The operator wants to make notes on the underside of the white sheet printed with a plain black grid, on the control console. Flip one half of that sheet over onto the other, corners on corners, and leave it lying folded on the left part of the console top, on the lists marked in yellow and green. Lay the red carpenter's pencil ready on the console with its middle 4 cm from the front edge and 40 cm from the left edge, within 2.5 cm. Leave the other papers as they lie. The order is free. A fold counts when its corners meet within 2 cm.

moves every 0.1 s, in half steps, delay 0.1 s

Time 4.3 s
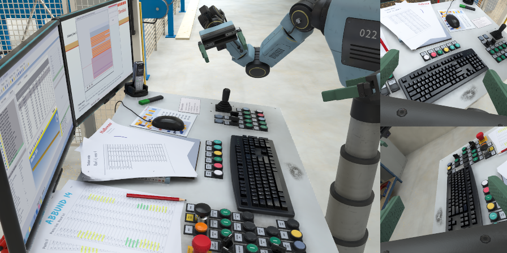C525 R527573534516531406405531493110e567604617 L576568441432540561568506573110e684571399

hold
R501500498
R498498491499498504500
R495494480497496510500
R493490467496494515500e474490495
R489486456492492521500e466484495
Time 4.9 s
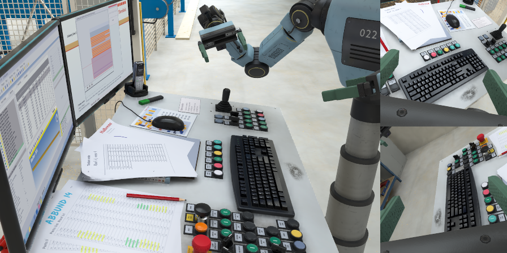C525 R527572531517530406404526491110e563603616 L576568441432540561568506573110e684571399

R488484445491490526500e459482491
R489482435491490531500e452478487
R491482427492490537500e447472488
R492484425491488541500e445466489
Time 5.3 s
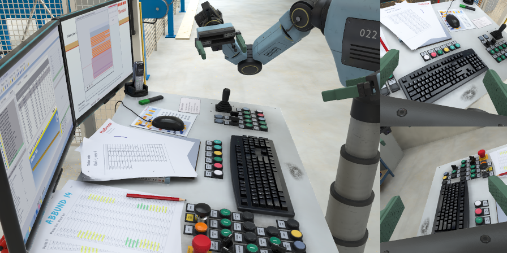C525 R524569519518528406402505483110e553598613 L576568441432540561568506573110e684571399

R492486425490488545500e445460489
R491490427491490549500e449454490
R492494431492492552500e452448493
R490498437494494552500e456446494
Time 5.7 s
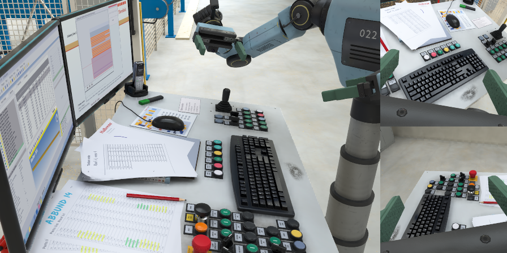C525 R523566503517528406408471475110e542588611 L576568441432540561568506573110e684571399

R488502447494494552500e461442498
R483506456494496552500e468442502
R480510467496498551500e476444506
R477512477497498549500e481446507
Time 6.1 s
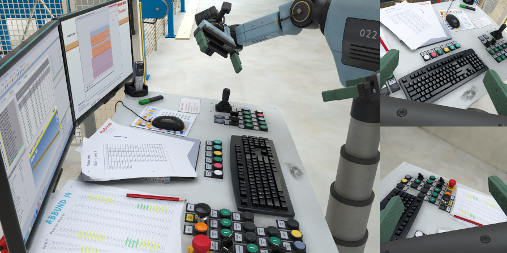C525 R520567492509530405427437473110e535576611 L576568441432540561568506573110e684571399

R475512485498498545500e485446508
R475512493499500539500e491454510
R477510500499502533500e496464507
R481508503501502527500e498470508
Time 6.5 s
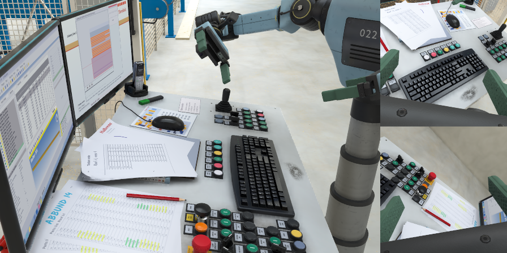C525 R515570489501530405450417473110e532566613 L576568441432540561568506573110e684571399

R482506503500502523500e498472506
R489504503500500515500e500482506
R493504502500500506500
hold
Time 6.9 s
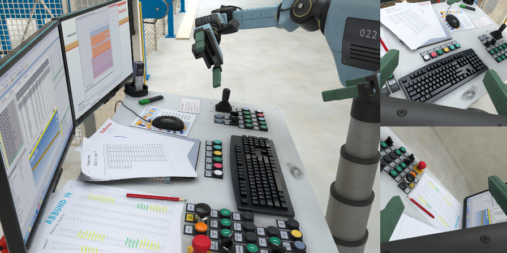C525 R511571490496530405462411474110e532562614 L576568441432540561568506573110e684571399

R500500500
hold
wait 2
R499498496497500497500
R493492488490502491500
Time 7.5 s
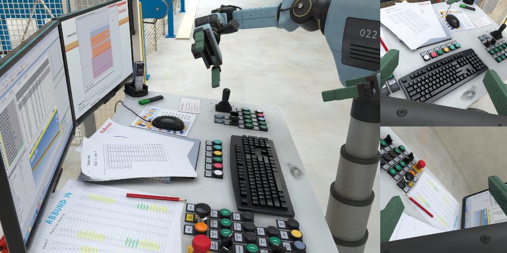C525 R511571490496530405462411474110e532563614 L576568441432540561568506573110e684571399

R485484479481506480500e494518486
R475476470473508472500e489522478
R463472463466510464500e486530467
R450470457460514456500e486542459
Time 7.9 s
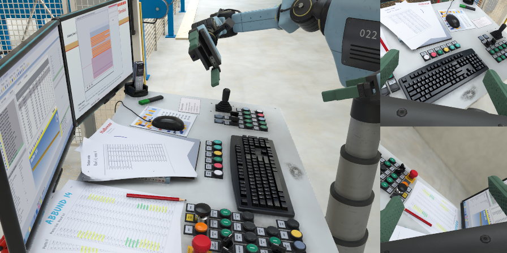C525 R507567485495515401447416490110e530568609 L576568441432540561568506573110e684571399

R436474453456520448500e485544450
R423482450455524444500e482542439
R409496446457530438500e481544426
R400518441460534433500e482540416
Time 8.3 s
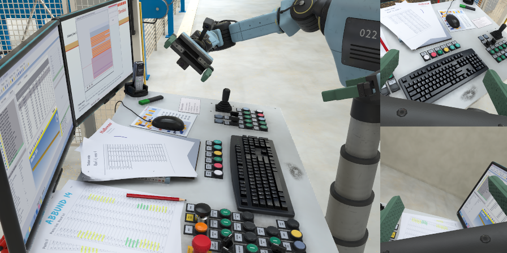C525 R493562474480488403420444523110e526578596 L576568441432540561568506573110e684571399

R402542435465538430500e482534406
R409566431476542429500e485524398
R423592427487544428500e487514390
R444610426496544431500e492504388
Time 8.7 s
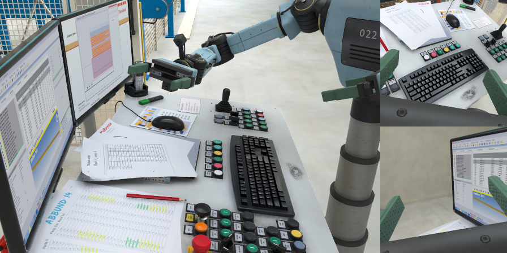C525 R472573460446487417416497555110e523584574 L576568441432540561568506573110e684571399

R468622429508542434500e497496385
R492622438518542441500e500486386
R514616448525540447500e506478390
R530602460530536452500e510472395
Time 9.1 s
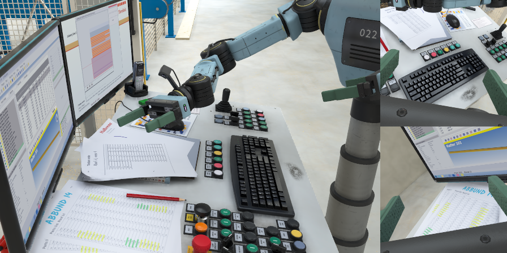C525 R467599445424523439444525579110e523582549 L576568441432540561568506573110e684571399

R540582476534534460500e516468405
R545566488536530466500e520466412
R547546496534526474500e521466425
R545530504531524479500e521468437
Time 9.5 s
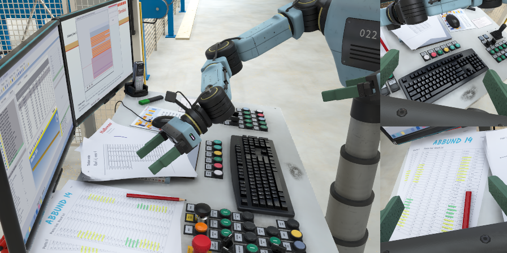C525 R475615441424555467471516594110e527575531 L576568441432540561568506573110e684571399

R539520509525520484500e519472447
R531510509520516489500e516476457
R523504506517512492500e514482471
R513502504510506494500e509492484
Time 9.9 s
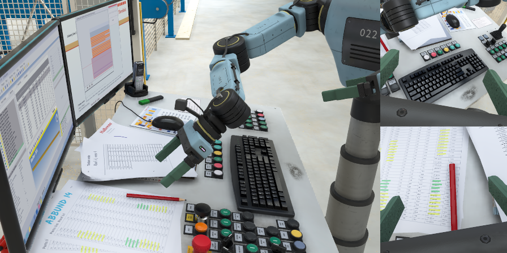C525 R483619442427567488485501599110e531570521 L576568441432540561568506573110e684571399

R506500502e502496492
hold
R500500500500500500500
R500500500
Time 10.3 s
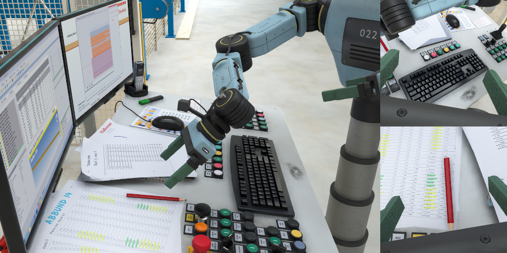C525 R484619443428568492487498599110e531569521 L576568441432540561568506573110e684571399

R500500500500500500479
R491508502
R479518502500500500460
R467530499500500500464
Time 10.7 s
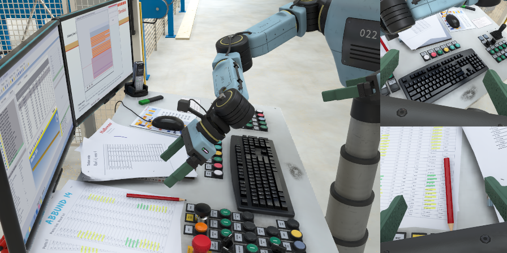C525 R483620443428568492487498599087e532570520 L576568441432540561568506573110e684571399

R461536499500500500462
R465536501
R470534502500500500485
R479532500
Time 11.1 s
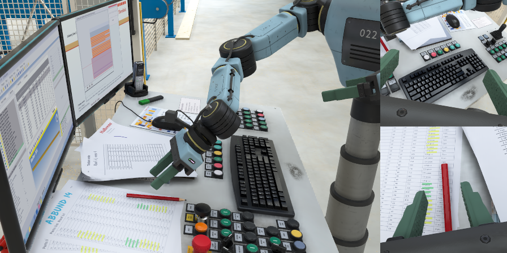C525 R475627443428569492487498599037e535572517 L576568441432540561568506573110e684571399

R484528500
R492518500
R496508501
hold
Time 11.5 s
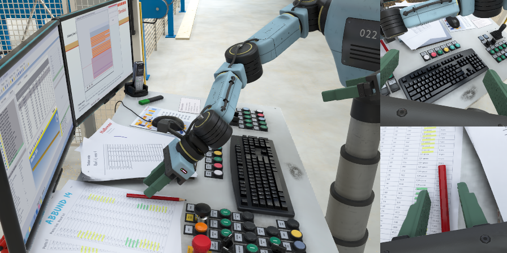C525 R473632443428569492487498599036e538574515 L576568441432540561568506573110e684571399

hold
hold
R500502500
R500508500
R500512500
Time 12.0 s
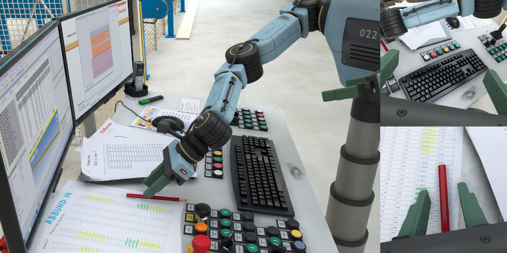C525 R472633443428569492487498599036e538574514 L576568441432540561568506573110e684571399

R498512499
R498512501
R500512500
R500512500
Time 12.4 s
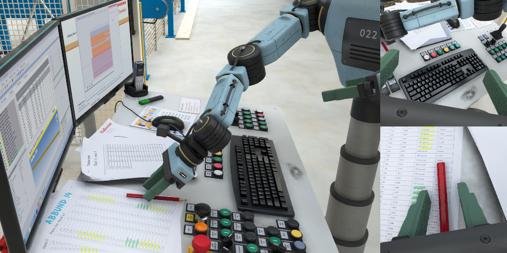C525 R472635443428569492487498599036e540576513 L576568441432540561568506573110e684571399

R498510499
R500500500
hold
hold
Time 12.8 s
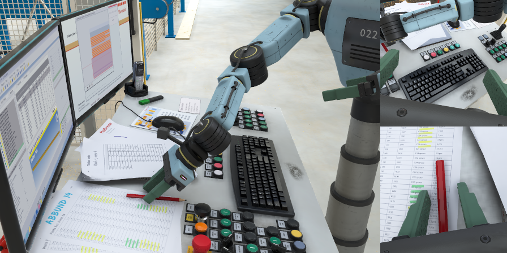C525 R472636443428569492487498599036e540576513 L576568441432540561568506573110e684571399

hold
hold
hold
R500498500
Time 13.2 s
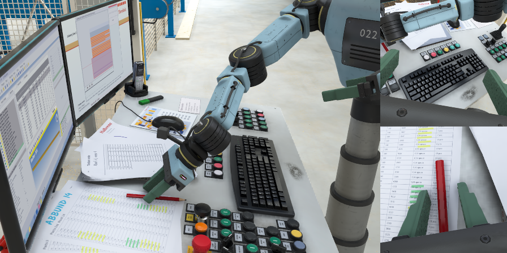C525 R472636443428569492487498599036e540576513 L576568441432540561568506573110e684571399

R500498500500500500490
R500498500500500500490
R501498498500500500472
hold
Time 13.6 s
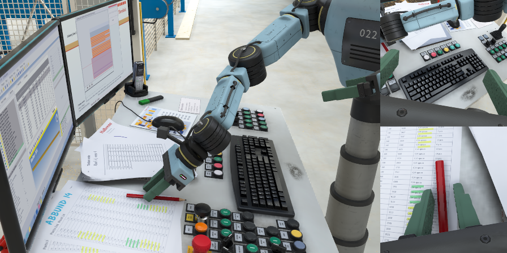C525 R472636443428569492487498599019e540576513 L576568441432540561568506573110e684571399

R500500500
hold
hold
hold
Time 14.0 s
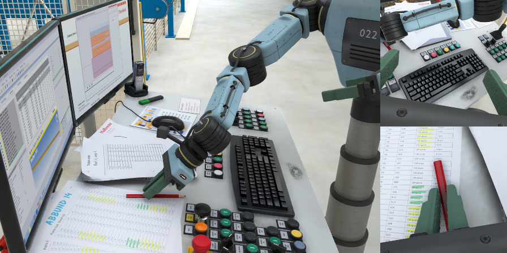C525 R472636443428569492487498599010e540576513 L576568441432540561568506573110e684571399

R505478504
R512454508
R523430515500498500500
R538422519502492501500
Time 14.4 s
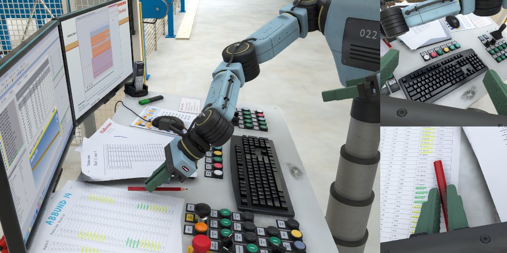C525 R475627445428568492486498599010e533573520 L576568441432540561568506573110e684571399

R559440518502480501500
R576472517504470499500
R583498517506466500500
R583510515506464500500
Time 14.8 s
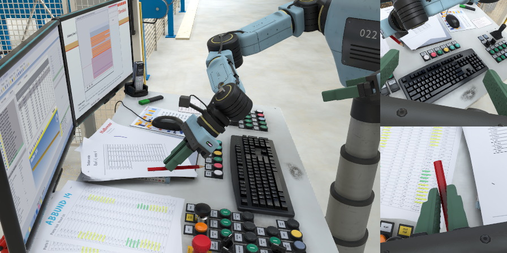C525 R488619448430568481471496595010e526570531 L576568441432540561568506573110e684571399

R584518513504462499500
R584520513504462499500
R584520513506462500500e489500532
R584518513506462500500
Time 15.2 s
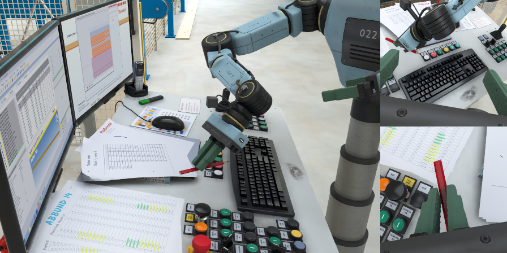C525 R508622451438570463443492581010e521572542 L576568441432540561568506573110e684571399

R584516513504464499500
R584518513504464499500
R585518515506462500500
R585518515506462500500
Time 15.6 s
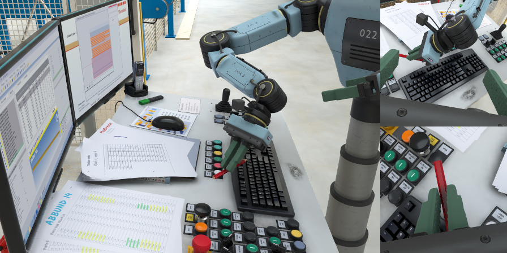C525 R524625454449571452425490565010e521573546 L576568441432540561568506573110e684571399

R585518515504464499500
R585518515504464499500
R583516515504462499500
R585516515504462499500
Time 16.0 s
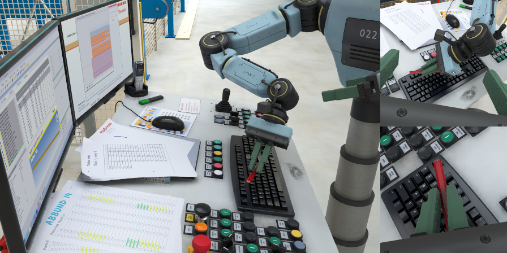C525 R545629458466573441408488538010e520574550 L576568441432540561568506573110e684571399

R584518517504464499500
R584520519506464500500
R577524521504470499500
R564528524502478499500
